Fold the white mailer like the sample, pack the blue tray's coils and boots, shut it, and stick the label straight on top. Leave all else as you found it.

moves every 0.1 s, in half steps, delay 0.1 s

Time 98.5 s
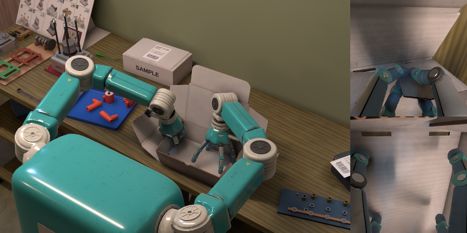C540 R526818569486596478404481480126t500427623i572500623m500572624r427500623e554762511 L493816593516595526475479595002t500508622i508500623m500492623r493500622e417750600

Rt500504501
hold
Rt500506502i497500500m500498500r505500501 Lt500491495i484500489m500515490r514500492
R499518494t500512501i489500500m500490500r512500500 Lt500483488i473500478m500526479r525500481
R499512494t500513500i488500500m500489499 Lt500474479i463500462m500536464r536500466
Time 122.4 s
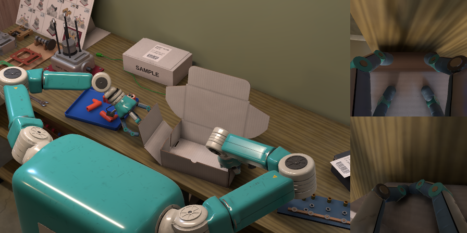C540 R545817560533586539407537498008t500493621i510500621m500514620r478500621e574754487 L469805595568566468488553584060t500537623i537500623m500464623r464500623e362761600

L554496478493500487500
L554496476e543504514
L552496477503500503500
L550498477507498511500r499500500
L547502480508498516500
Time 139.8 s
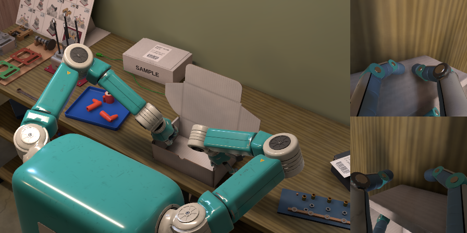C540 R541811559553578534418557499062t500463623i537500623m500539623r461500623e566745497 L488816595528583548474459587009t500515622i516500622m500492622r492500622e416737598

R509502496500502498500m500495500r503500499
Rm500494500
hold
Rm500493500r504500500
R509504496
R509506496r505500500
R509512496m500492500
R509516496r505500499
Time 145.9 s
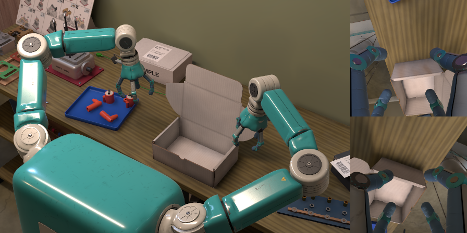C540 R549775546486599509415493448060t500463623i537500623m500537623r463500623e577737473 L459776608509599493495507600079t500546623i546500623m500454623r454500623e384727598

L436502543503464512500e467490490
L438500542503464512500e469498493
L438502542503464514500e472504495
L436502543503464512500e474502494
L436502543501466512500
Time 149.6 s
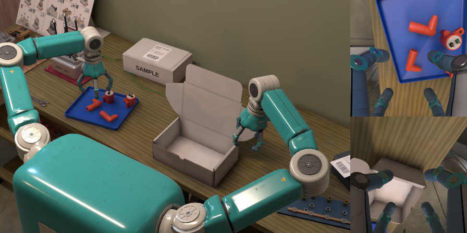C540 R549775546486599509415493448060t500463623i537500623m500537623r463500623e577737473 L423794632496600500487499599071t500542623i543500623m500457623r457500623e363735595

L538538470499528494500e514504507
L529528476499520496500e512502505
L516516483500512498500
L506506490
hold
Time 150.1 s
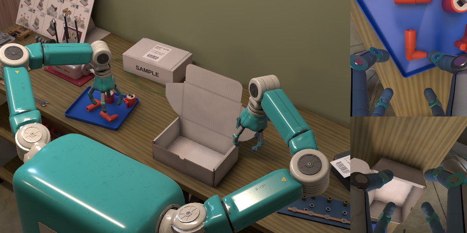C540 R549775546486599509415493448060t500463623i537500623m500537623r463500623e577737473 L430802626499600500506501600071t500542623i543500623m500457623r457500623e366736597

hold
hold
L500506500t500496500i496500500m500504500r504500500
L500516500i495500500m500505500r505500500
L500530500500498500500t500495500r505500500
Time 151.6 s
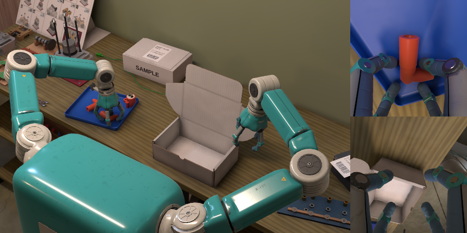C540 R549775546486599509415493448060t500463623i537500623m500536623r463500623e577737473 L432821627500600499502501600040t500528623i529500623m500474622r473500623e368744600

Lt500496500i496500500m500503501r505500500
Lt500496500i496500500m500503501r505500500
Lt500495500i495500500m500504500r505500500
Lt500495500i495500500m500505500r505500500
Lt500501500i495500500m500505500r500500499
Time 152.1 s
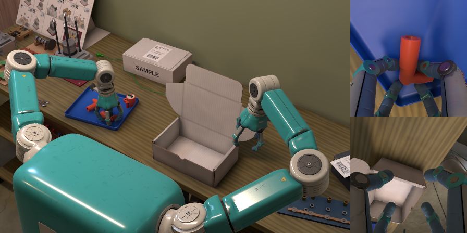C540 R549775546486599509415493448060t500463623i537500623m500537623r463500623e577737473 L431822626500600499502501600028t500522624i524500623m500480623r479500624e368744600

Li501500500m500505500r499500500
Lt500497499i497500499m500502499r504500499
Lt500493498i494500498m500503498r508500498
Lr507500498
Lm500504498r505500498
hold
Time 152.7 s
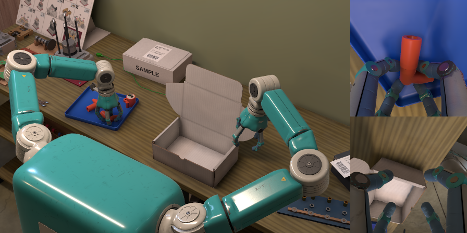C540 R549775546486599509415493448060t500463623i537500623m500537623r463500623e577737473 L431822626500600499502501600026t500522623i522500623m500482623r481500623e368744600

hold
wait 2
L500488500
L500478500
L498460499e494480493
L498446499e494474491
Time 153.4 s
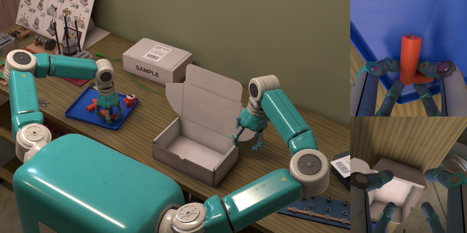C540 R549775546486599509415493448060t500463623i537500623m500537623r463500623e577737473 L431819627500600499502501600026t500522623i522500623m500483623r481500623e368742599

L501432496500502500500e496472491
L508422492i495501498m500503499r505501498
L520426481i495501498r505501498
L533438469500502502500i495501498r505501498
L552456454i496501498r505501498
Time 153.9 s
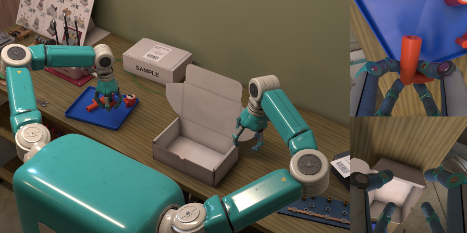C540 R549775546486599509415493448060t500463623i537500623m500537623r463500623e577737473 L434801624500600499503501600026t500522623i522500623m500482623r481500623e369735598

L566468442500502500500i496502498r505502498
L573478436i495502498m500502499r505502498e555484507
L576482433500502500500i495502498r505502498e563480505
L578482431i495502498r505502498e571482503
L578482431i495502498r505502498e572486500
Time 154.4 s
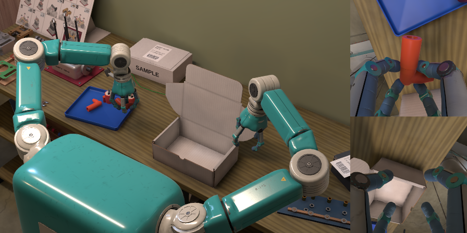C540 R549775546486599509415493448060t500463623i537500623m500536623r463500623e577737473 L451795610499600500504500600026t500522623i522500623m500482623r481500623e381731599

L576484433500502498500i496502499r505502498e573486496
L578482433i496502499r505502498
L576482432i496502498r505502498
L574484434498502500500i495502498r505502498
L566486442i495502498r505502498
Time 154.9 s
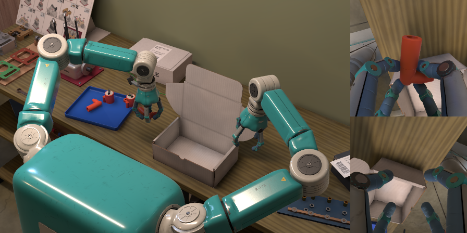C540 R549775546486599509415493448060t500463623i537500623m500537623r463500623e577737473 L473791592500600500506500600026t500522623i522500623m500482623r481500623e401728598

L556488451i495502499r505502498e559492481
L538490464i495502499r505502498e543490483
L525492475i495502499r505502498
L510494489i495502498r505502498
Li495502498r505502498
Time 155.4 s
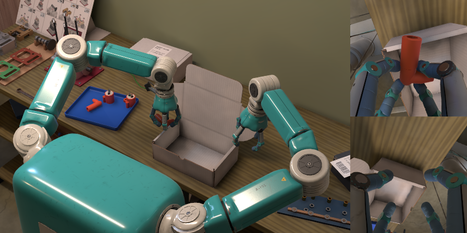C540 R549775546486599509415493448060t500463623i537500623m500537623r463500623e577737473 L486788581500600500506501600026t500522623i522500623m500482623r481500623e416726594

Li495502498r505502498
Li495502498r505502498
L501498498i495502498r505502498
L513500493i495502498r505502498
L528502487i495502498r505502498
L550508477i495502498r505502498
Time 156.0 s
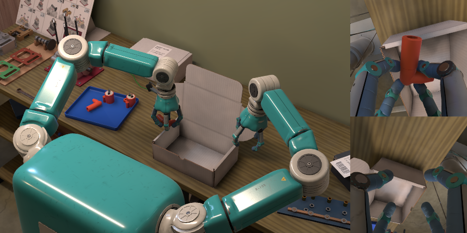C540 R549775546486599509415493448060t500463623i537500623m500537623r463500623e577737473 L488789580500600499506501600026t500522623i522500623m500482623r481500623e417726593

L569512470i495502498r505502498
L584514465i495502498r505502498e583518461
L588516464i495502499m501502500r505502498e585520452
L580524467500502500500i495502499m501502500r505502498e577528452
L568534477i495502498r505502498
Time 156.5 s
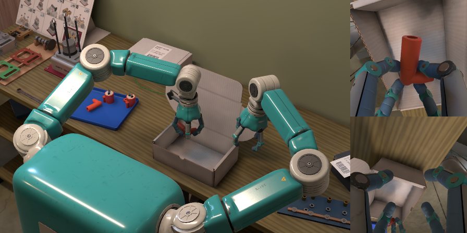C540 R549775546486599509415493448060t500463623i537500623m500537623r463500623e577737473 L509793572499600500507501600026t500522623i522500623m500482623r481500623e440733582

L548550492i495502498m501502499r505502498
L530564505i495502498m501502499r505502498
L517572512i495502498m501502499r505502498
L512570514i495502498m501502499r505502498
L509560512i495502498m501502499r505502498e510536498
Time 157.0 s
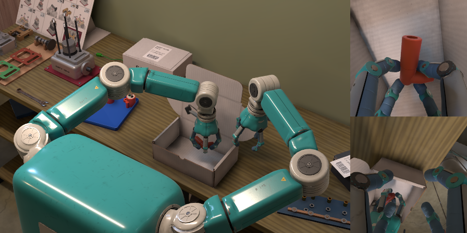C540 R549775546486599509415493448060t500463623i537500623m500537623r463500623e577737473 L519809572499600499507501600026t500522623i522500623m500482623r481500623e449746578

L506548507i495502498m501502499r505502498e507528496
L503534503i495502498m501502499r505502498e503518497
L498526500i495502498m501502499r505502498
L498516500i495502498r505502498
L500508498i495502498m501502500r505502498
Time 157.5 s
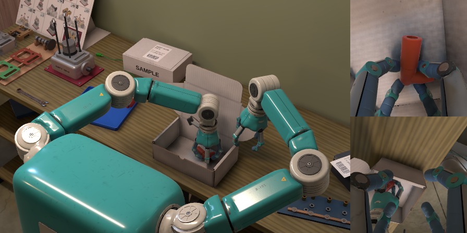C540 R549775546486599509415493448060t500463623i537500623m500536623r463500623e577737473 L521820574499600500508500600026t500522623i522500623m500482623r481500623e450750578

L500502498i495502498m501502500r505502498
Li495502498m501502499r505502498
Li495502498m501502499r505502498
Li495502498m501502499r505502498
Lt500496499i496502499m501501500r504501499
Lt500499500i499501500r501500500
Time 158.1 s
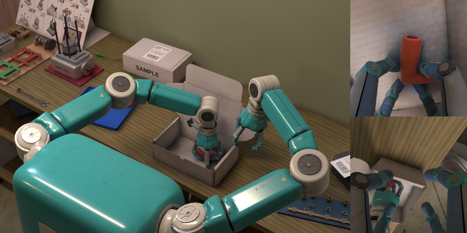C540 R549775546486599509415493448060t500463623i537500623m500537623r463500623e577737473 L521822574500600500508500600026t500522623i522500623m500482623r481500623e450751578

Lt500501500i501500500m500499500r499500500
Lt500502500i502500500m500498500r498500500
Lt500503500i503500500m500496500r497500500
Lt500504500i505500500m500495500r496500500
Lt500508500i506500500m500491500r492500500
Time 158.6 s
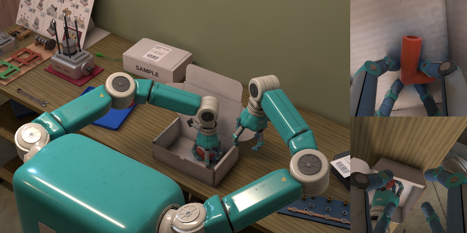C540 R549775546486599509415493448060t500463623i537500623m500537623r463500623e577737473 L521822574499600500508500600031t500524623i524500623m500479623r478500623e450751578

Lt500508500i504500500
Lt500507500
Lm500497500
L500496498
L500488498t500501500
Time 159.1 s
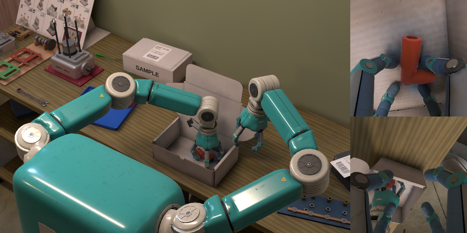C540 R549775546486599509415493448060t500463623i537500623m500537623r463500623e577737473 L521822574499600500508500600048t500533623i529500623m500471623r471500623e450751578

L500476498t500499500
L498458499t500497500
L497442497t500496500
L494428491
L490422486e489452499
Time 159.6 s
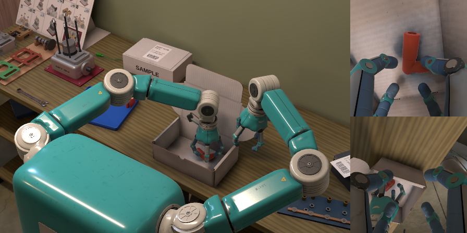C540 R549775546486599509415493448060t500463623i537500623m500537623r463500623e577737473 L520812573499600500507500600046t500530623i529500623m500471623r471500623e449745578

L487424483e485448498
L484432479
L487448483
L491468488
L497484495
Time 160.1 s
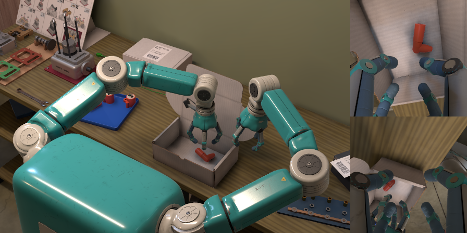C540 R549775546486599509415493448060t500463623i537500623m500537623r463500623e577737473 L517796569500600500507500600045t500529623i529500623m500471623r471500623e446735578

hold
L500496498
hold
L496496499t500504500i504500500m500496500r496500500
L489496505500498500500t500512500i513500500m500488500r488500500
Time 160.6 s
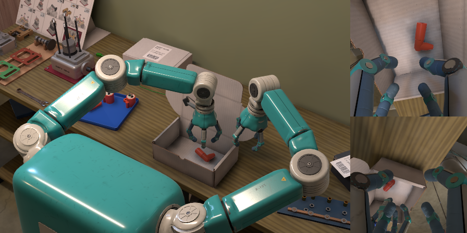C540 R549775546486599509415493448060t500463623i537500623m500537623r463500623e577737473 L517795569499600500507500600046t500530623i530500623m500470623r470500623e446735578

L478498512500496500500t500516500i517500500m500484500r484500500
L463498524500492500500i513500500
L447498536500488500500
L431498546500484500500e433480544
L420498553500484500500
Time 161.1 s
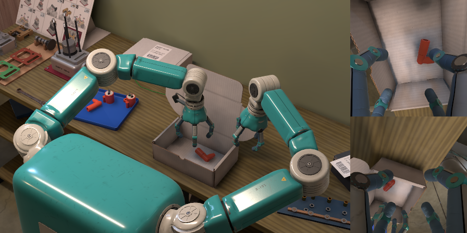C540 R549775546486599509415493448060t500463623i537500623m500537623r463500623e577737473 L506795577500600499498501600077t500546623i545500623m500455623r455500623e434732586

L417496556500482500500
L416496558500482500500
L414496559502482500500e415488532
L415498556500482502500e417486523
L415496556500482502500
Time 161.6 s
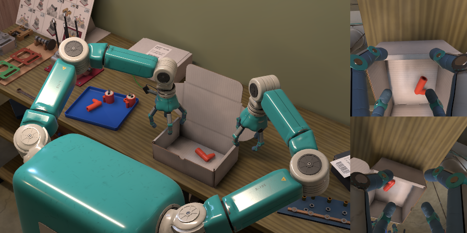C540 R549775546486599509415493448060t500463623i537500623m500536623r463500623e577737473 L483795592500600500482500598078t500546623i546500623m500454623r454500623e411729596

L418496558500482500500
L421498563500482500500
L426498568500482502500
L434496572500484502500e441502502
L439498577500484500500e453504501
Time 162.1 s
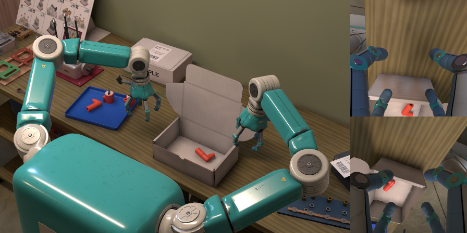C540 R549775546486599509415493448060t500463623i537500623m500537623r463500623e577737473 L462795610500600499465501594078t500546623i546500623m500454623r454500623e391730599

L443496584500482500500e459510502
L446498588500482500500e470514503
L450498587502484500500e478512503
L450498587502484501500e486512503
L447500585502482501500e493512504
